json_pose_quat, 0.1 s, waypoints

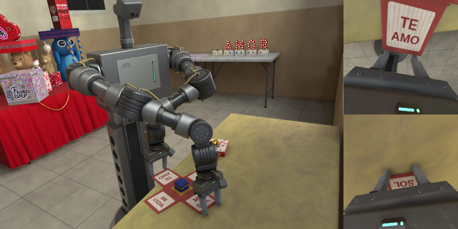R 647 -67 14, 12 2 -99, 7 -100 -1, 60. L 318 -75 12, -11 2 -99, -1 -100 -2, 60. Base. Camera 1143 -549 634, -77 54 -35, 60 79 -9
{"right": {"position": [0.647, -0.067, 0.014], "rotation": [0.008, -0.998, -0.034, -0.060], "gripper": 0.060}, "left": {"position": [0.318, -0.075, 0.012], "rotation": [0.008, -0.998, 0.006, 0.057], "gripper": 0.060}, "base": [0.000, 0.000, 0.000]}

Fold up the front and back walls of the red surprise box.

{"right": {"position": [0.643, -0.067, 0.022], "rotation": [0.041, -0.995, -0.014, -0.094]}, "left": {"position": [0.323, -0.076, 0.022], "rotation": [0.040, -0.995, -0.013, 0.093]}}
